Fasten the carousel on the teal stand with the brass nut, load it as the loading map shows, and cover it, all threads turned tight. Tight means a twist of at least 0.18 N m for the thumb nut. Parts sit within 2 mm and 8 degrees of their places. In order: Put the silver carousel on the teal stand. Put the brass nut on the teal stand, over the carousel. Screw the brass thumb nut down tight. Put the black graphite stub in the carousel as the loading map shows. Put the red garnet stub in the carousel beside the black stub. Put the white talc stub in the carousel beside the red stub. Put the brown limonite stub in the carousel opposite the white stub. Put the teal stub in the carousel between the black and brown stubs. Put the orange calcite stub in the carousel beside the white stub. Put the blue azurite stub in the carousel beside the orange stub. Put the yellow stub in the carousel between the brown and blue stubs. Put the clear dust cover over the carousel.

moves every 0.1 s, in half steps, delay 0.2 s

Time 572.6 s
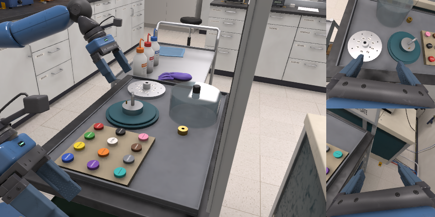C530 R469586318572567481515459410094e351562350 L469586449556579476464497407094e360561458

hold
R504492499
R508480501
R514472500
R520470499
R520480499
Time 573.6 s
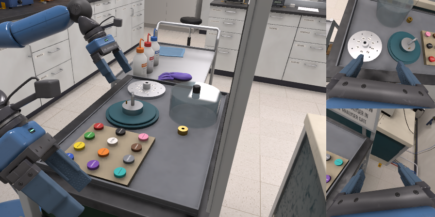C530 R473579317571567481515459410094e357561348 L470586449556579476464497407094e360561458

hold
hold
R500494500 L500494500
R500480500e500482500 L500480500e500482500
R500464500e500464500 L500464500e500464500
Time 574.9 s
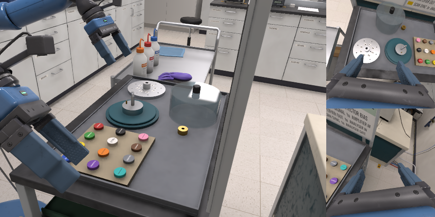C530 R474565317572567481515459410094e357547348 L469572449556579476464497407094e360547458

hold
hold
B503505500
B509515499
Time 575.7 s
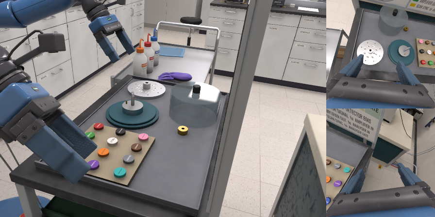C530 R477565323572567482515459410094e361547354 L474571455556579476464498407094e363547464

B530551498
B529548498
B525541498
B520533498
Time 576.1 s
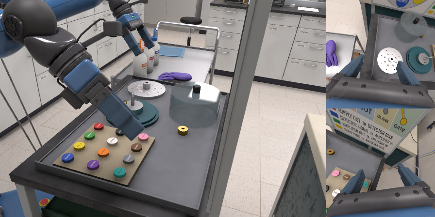C530 R492565346571567480515458410094e374547375 L490573478556579475464496407094e377547485

B513522498
B506511499
hold
hold
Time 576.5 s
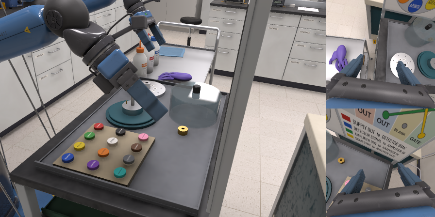C530 R500565358571567480514458410094e384547390 L498573490555579475463496407094e388547500

hold
hold
hold
hold
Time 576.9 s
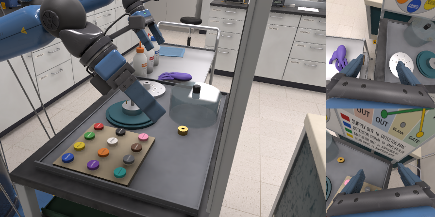C530 R499565357571567480514459410094e384547390 L497572488556579475463497407094e388547500

hold
hold
R497500496
R497500496500500500460 L497498496500500500460
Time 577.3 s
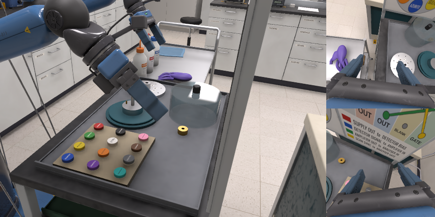C530 R500565358571567480514459410094e384547390 L498572490556579475463497407094e388547500

R503502506500498502460 L499502494500502502460
R507508517501494508460 L498506488503504504460
R515522532501486518460 L494514471505508507500
R523534547502480526463 L491522451506514511463
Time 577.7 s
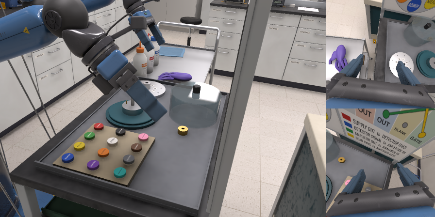C530 R500566358571568481516459410083e384547390 L497572488555580475462497408094e388547500

R531546560501474536500 L486530433508518515500
R535554572503470544500 L482536420513522518500
R536558580501470548500 L481538414515524518500
R536558582501472550500 L483538416515524518500
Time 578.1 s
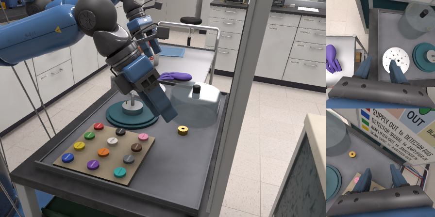C530 R506574370555583492539466414053e394546389 L495578477544586474452498412052e391547499

R534554578501474550500 L486534433510520515500
R531546570499478545500 L489528455508514511500
R525542561498482539500 L492522471505510505500
R519540548498488531500 L493516483502506502500
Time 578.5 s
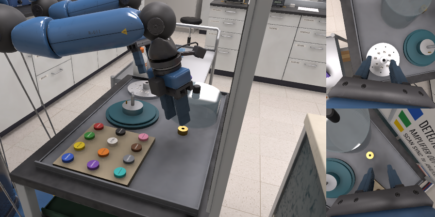C530 R514587387522598501565486425039e418538390 L491586460529593477439500421052e398546496

R511532531499492520500 L497510494500502502500
R502522516500496512500
R501512506
hold
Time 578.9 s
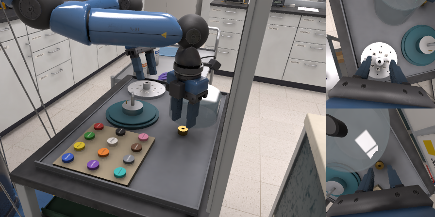C530 R517594396501600500572499431039e436525393 L491589457526594478436500423052e400545494

R498500500500500500500
L498500500
hold
hold
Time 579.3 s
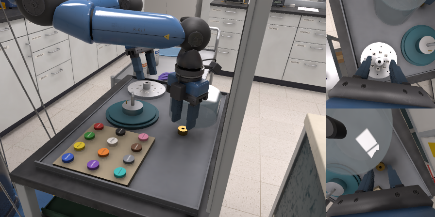C530 R517596396500600500572500431039e439524394 L490589457526594478436500423052e400545494

R502514502 L500518500
R502526502500498500500 L500536502500498500500
R502528502 L500540502
R500524502498500498478 L500534502500498500462
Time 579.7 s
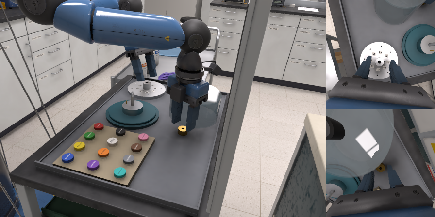C530 R518598397500600500573500431039e439523394 L490592457526594478436500423052e399545494

R500516502 L498520502
R500506500500500500500 L498506500
hold
L500500500
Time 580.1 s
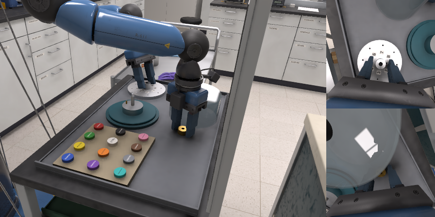C530 R518602397500600499573499432039e441522394 L491598458526594478437500422035e399546495

hold
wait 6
R500498502
hold
hold
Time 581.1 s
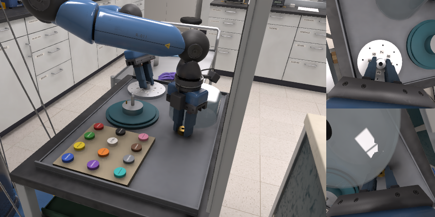C530 R518602397500600500573500432026e441521394 L491598458527594478437500422026e399546495

hold
R500482500 L500484500
R495466495500496500500 L500466498500502500500
R474460476498474500500 L498438488500508498500
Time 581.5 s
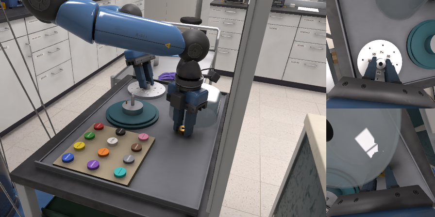C530 R518602397500600500573500432026e441521394 L490598458526594478437500422026e399546495

R450462453496450501500 L495418479500518498500
R433460433494430501500 L490410461500530500500
R423460420494418501500 L488418445500542500500
R421460417494412499500 L488444433500554500500
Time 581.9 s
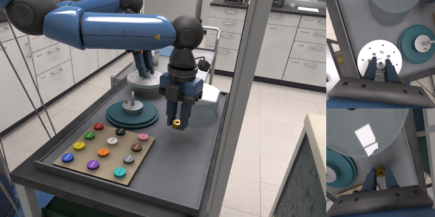C530 R511593390501600498588498453026e433528392 L490585455524594476430500429026e400545494

R419462415493408497500 L486468423500562500500
R421462417491410497500 L484484418500568500500
R424464422493414497500 L482492418498570500500
R433472433495426497500 L482496420498568500500
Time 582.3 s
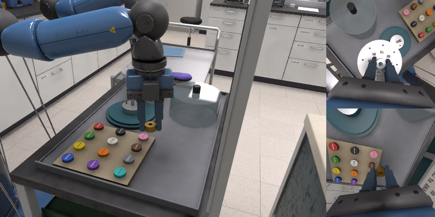C530 R494584372506600495598495517026e415539387 L487575439512594469407500464026e408543489

R448482447496440499500 L483498424500566498500
R464492465496460499500 L486500435500556498500
R481496479498478498500 L488502449498544500500
R493500493500490500500 L494504471498526500500
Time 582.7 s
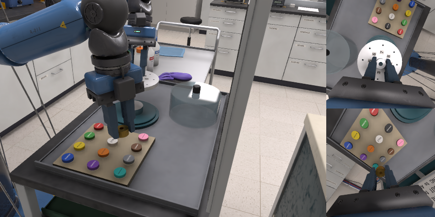C530 R481579359511599496577494563026e403543385 L483575422495594467401500514026e417538481

R498500500 L496504486500512500500
L497504496500506500500
L500502500
R498498500
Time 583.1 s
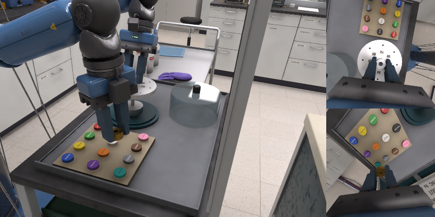C530 R480579357511599496573494569026e401544384 L482576416489594468405500532026e421535476

hold
hold
hold
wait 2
L498496502
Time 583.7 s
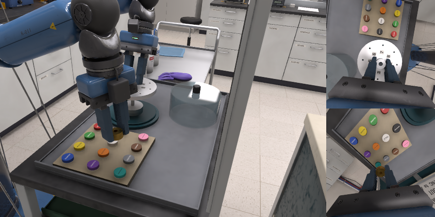C530 R480579357511599496573494568026e401544384 L482577416489594468405500532026e421535476

hold
L498496502
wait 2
L498500500
L498504498
L498510498
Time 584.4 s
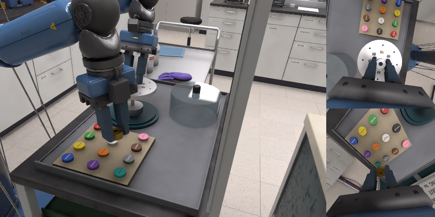C530 R480579357511599496573494568026e401544384 L482577416489594468405500532026e421535476

L498514500
L498520502
L498524502
L498528500
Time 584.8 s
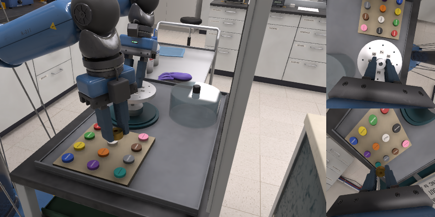C530 R480579357511599496573494568026e401544384 L482580416489594468405500532026e421535476

L498528500
L498522500
L498514500
L498510500
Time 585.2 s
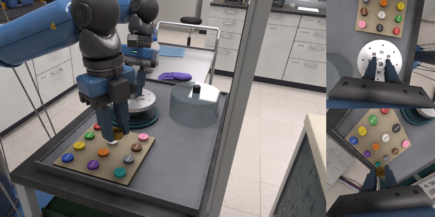C530 R480579357511599496573494568026e401544384 L482586416489594468405500532026e420536477

L498510500
L498506500
hold
hold
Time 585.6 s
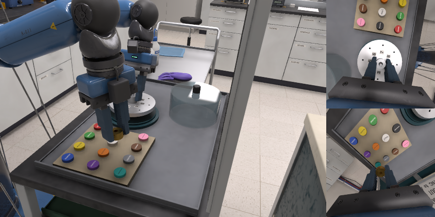C530 R480579357511599496573494568026e401544384 L482590416489594468405500532026e420536477

R499498506500490500500 L498502500500500500514
R500498514500478500500 L498500500
R500498528500458502500 L498488500
R502500540500436502500 L499472504500498500500
R502498552500418502500 L496460517500490500500
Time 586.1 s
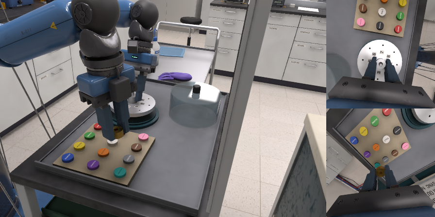C530 R480579359511599497567494574026e400544384 L482590416489594468405500532026e420536477

R499498561501406504500 L493460537500478500500
R500498565499400504500 L491464562500464500500
R502498566498396502500 L490470582500452500500
R502498564498396502500 L488472599500442500500
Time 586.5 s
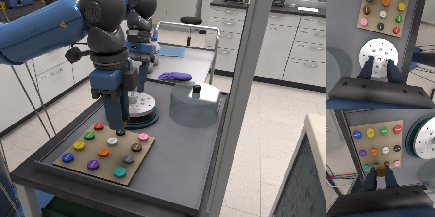C530 R480579369509600503515495599026e401544386 L481582420492594467403500524040e417538479

R499500563496396503500 L486472607500438500500
R501500563496396501500 L486474609500438500500
R501498563498396500500 L486474609500438500500
R501498563498396498500 L486474607500438500500
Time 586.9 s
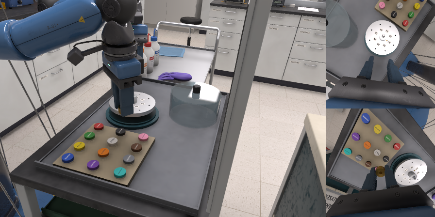C530 R481579384503600506440497580026e403544389 L479576440506594466401500483040e405544490

R503500560496396499500 L487478603500440502500
R503500560496396499500 L489484587502450502500
R503498562498396498500 L492488570502460500500
R503498560500398498500 L495494545502474500500
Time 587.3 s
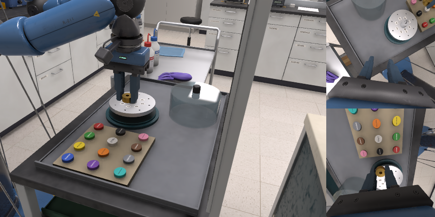C530 R481579397499600503401498514026e405543393 L475570463520594472420500441040e392547497

R504500556500404498500 L498500525500486500500
R503504546499420496500
R503506536499438496500 L500500502
R501506522500462498500
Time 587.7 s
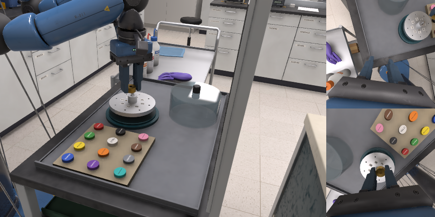C530 R482579411498600501419499441026e407542397 L474569474526594477434500425040e387547499

R500506512500480500500
R499506504
R500504500
R500502500
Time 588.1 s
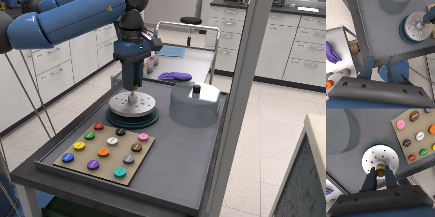C530 R482581416500600500442500418026e407542399 L474569475526594477434500425040e387547499

hold
hold
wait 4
R500502498
R500506498
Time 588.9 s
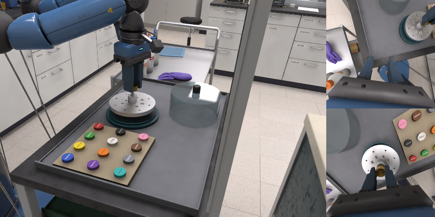C530 R482581417500600500443500418026e407542399 L474569475526594477434500425040e387547499

R500508498
R500510500
R500510500
R500510500
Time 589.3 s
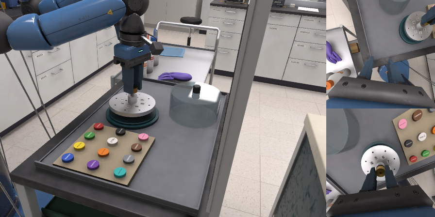C530 R482583416500600500443500418026e406542399 L474569475526594477434500425040e387547499

hold
hold
hold
hold
R500500498500548500500
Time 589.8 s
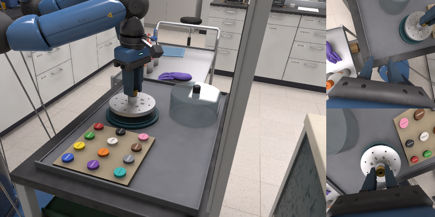C530 R482584416500600500443500418026e406542399 L474569475526594477434500425040e387547499

R500500498500596500500
R500502498500612500500
R500502500500614500500
R500502500500614500500
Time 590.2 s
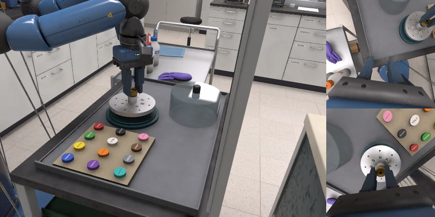C530 R482584416500600500412500452026e406542399 L474569475526594477434500425040e387547499

R500502500500614500500
R500502500500614500500
R502502500500614500500
R502502500500614500500
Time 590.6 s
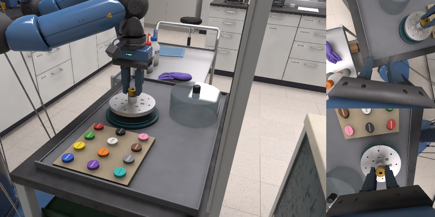C530 R482585416500600500406500535026e406542399 L474569475526594477434500425040e387547499

R502502498500614500500
R502502498500616500500
R502502498498616500500
R502502498498614500500
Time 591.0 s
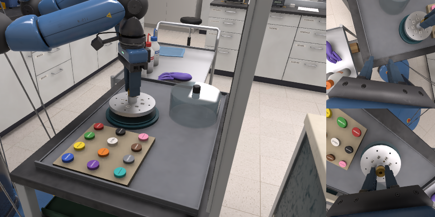C530 R482585416500600500466500594026e406542399 L474569475526594477434500425040e387547499

R502502498500614500500
R502502498500614500500
R502502498498614500500
R502502498500614500500
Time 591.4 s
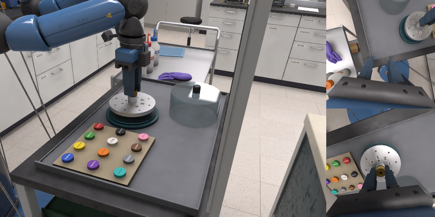C530 R482585417500600500540500592026e406543399 L474569475526594477434500425040e387547499

R501502496500614500500
R501502496498616500500
R501502496500616500500
R501502496500614500500
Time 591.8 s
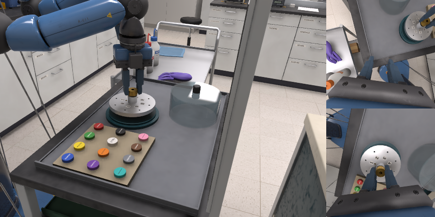C530 R482585417500600500598500519026e406542399 L474569475526594477434500425040e387547499

R499502496500614500500
R499502496500614500500
R499502496500608502500
R499502496500568502500
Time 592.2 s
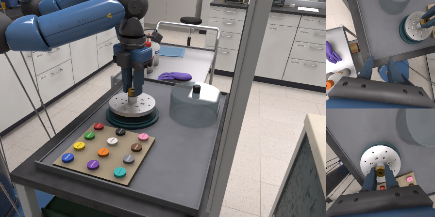C530 R482585417501600500578500438026e406543399 L474569475526594477434500425040e387547499

hold
hold
hold
R499502496500500500510
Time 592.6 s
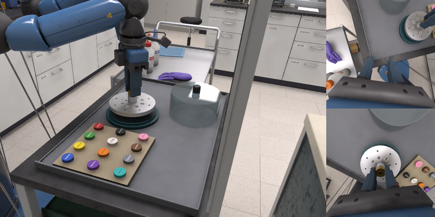C530 R482585417500600500547500412026e406542399 L474569475526594477434500425040e387547499

R499502496500500500509
hold
hold
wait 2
R498498502500474500500
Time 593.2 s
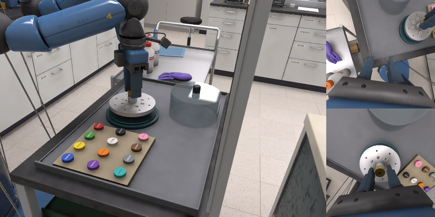C530 R482585416500600500547500412035e406543399 L474569475526594477434500425040e387547499

R498498502500428500500
R500500502500396500500
R500500500500386500500
R500500500500386500500
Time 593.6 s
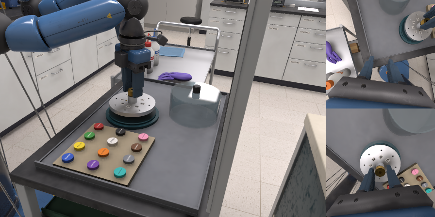C530 R482585416500600500575500433035e406543399 L474569475526594477434500425040e387547499

R500500498500386500500
R500498500500386500500
R500498500500386500500
R500500500500386500500
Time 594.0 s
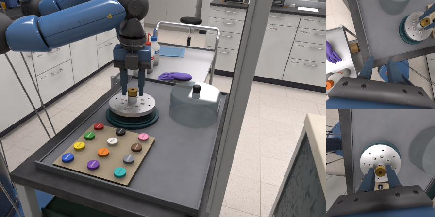C530 R482585416500600500599500513035e406542399 L474569475526594477434500425040e387547499

R500500500500386500500
R500500500500384500500
R500500500500386500500
R500500500500386500500
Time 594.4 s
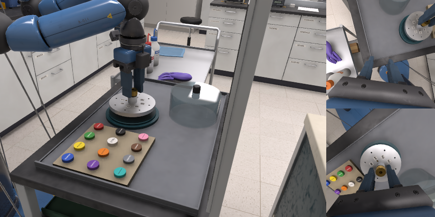C530 R482585416500600500554500584035e406542399 L474569475526594477434500425040e387547499

R500498500500386500500
R500498500500386500500
R500500500500386500500
R498500500500386500500
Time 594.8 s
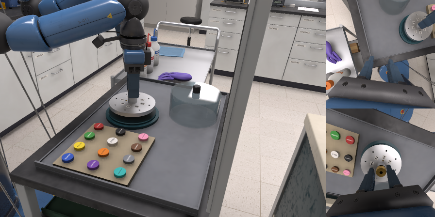C530 R482585416500600500471500596035e406542399 L474569475526594477434500425040e387547499

R498500500500386500500
R500500500500386500500
R500500500500386500500
R500498500500386500500
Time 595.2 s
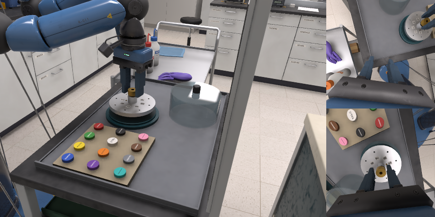C530 R482585416500600500408500540035e406542399 L474569475526594477434500425040e387547499

R500498500500386500500
R500500500500384500500
R500500500500384500500
R500500500500412500482
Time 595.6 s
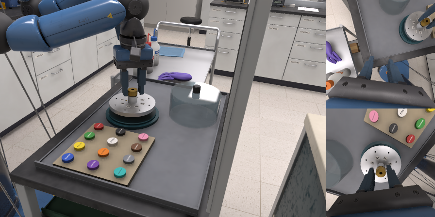C530 R482585416500600500410500456035e406542399 L474569475526594477434500425040e387547499

R500498500500458500500
hold
hold
R498500500
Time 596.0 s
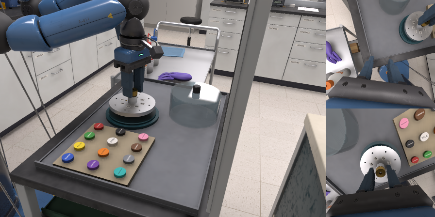C530 R482585416500600500443500418034e406542399 L474569475526594477434500425040e387547499

hold
R498500500500526500500
R498500500500572500500
R498500500500604500500
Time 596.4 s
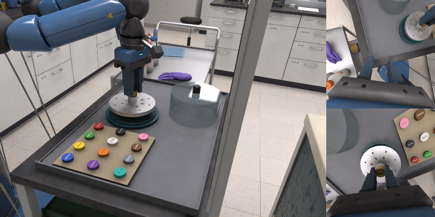C530 R482585416500600500441500419026e406542399 L474569475526594477434500425040e387547499

R498500500500612500500
R500500500500614500500
R500500500500614500500
R500500500500614498500
